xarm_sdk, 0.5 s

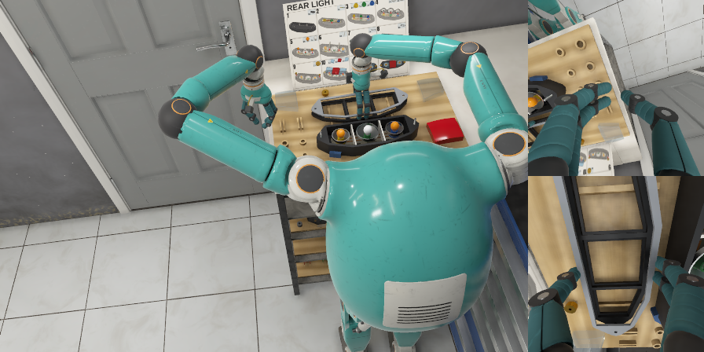R 523 16 934, 1 0 -100, -100 -2 -1, 100, tips 0 -59 147, 12 58 148, -12 58 147. L 391 340 1042, -2 0 -100, 34 94 0, 13, tips 0 15 146, 12 -14 147, -12 -15 147. Base. Camera -637 251 2099, 61 7 -79, -5 -99 -12
right.set_servo_cartesian([522.7, 16.2, 933.5, -179.7, 0.2, -88.6])
right.set_gripper_position(675)
right.move_thumb(0.0, -58.8, 146.9)
right.move_index(11.5, 58.4, 147.8)
right.move_middle(-11.5, 58.4, 147.3)
left.set_servo_cartesian([391.2, 339.6, 1042.1, -179.9, -1.1, 159.8])
left.set_gripper_position(85)
left.move_thumb(0.0, 15.4, 145.8)
left.move_index(11.5, -14.1, 146.5)
left.move_middle(-11.5, -14.5, 147.1)
base.move(0.0, 0.0, 0.0)

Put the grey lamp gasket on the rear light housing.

right.set_servo_cartesian([519.9, 16.4, 953.5, -179.7, 0.2, -88.6])
right.set_gripper_position(575)
right.move_thumb(0.0, -37.2, 147.5)
right.move_index(11.5, 42.1, 148.8)
right.move_middle(-11.5, 40.8, 148.4)
left.set_servo_cartesian([391.1, 339.6, 1041.9, -179.9, -1.1, 159.8])
left.set_gripper_position(84)
left.move_index(11.5, -13.5, 146.5)
left.move_middle(-11.5, -14.2, 147.0)
